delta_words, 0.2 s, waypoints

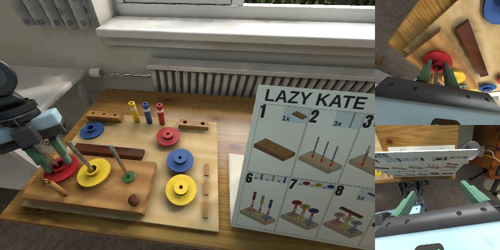R 410 66 98, 0 100 0, 100 0 5, 110. L -314 342 200, 18 94 -28, 84 0 55, 29. Base. Head -3 46. Camera 408, 0 72 69, 100 0 0

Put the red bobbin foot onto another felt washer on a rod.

R right 0 L down 2 tipaway 0 open 15 B500500500
